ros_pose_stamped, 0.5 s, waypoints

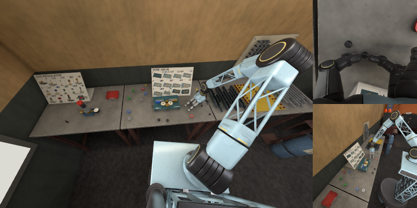R 651 -164 867, 1 0 -100, -49 87 0, 17, tips 0 -22 158, 30 124 157, 0 19 160, -30 125 157. Base. Camera 12 208 1771, 56 4 -83, 7 -100 0
pose: {position: {x: 0.6511, y: -0.1637, z: 0.8669}, orientation: {x: -0.251, y: 0.968, z: 0.001, w: 0.004}}
gripper: {position: 0.0173}
thumb: {thumb_x: 0.0000, thumb_y: -0.0217, thumb_z: 0.1579}
index: {index_x: 0.0303, index_y: 0.1241, index_z: 0.1568}
middle: {middle_x: 0.0000, middle_y: 0.0188, middle_z: 0.1600}
ring: {ring_x: -0.0303, ring_y: 0.1245, ring_z: 0.1572}
base: {forward: 0.0000, left: 0.0000, turn_left: 0.000}

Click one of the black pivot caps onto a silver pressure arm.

pose: {position: {x: 0.6516, y: -0.1632, z: 0.8622}, orientation: {x: -0.251, y: 0.968, z: 0.001, w: 0.005}}
gripper: {position: 0.0120}
thumb: {thumb_x: 0.0000, thumb_y: -0.0177, thumb_z: 0.1579}
index: {index_x: 0.0303, index_y: 0.1237, index_z: 0.1569}
middle: {middle_x: 0.0000, middle_y: 0.0153, middle_z: 0.1600}
ring: {ring_x: -0.0303, ring_y: 0.1243, ring_z: 0.1571}
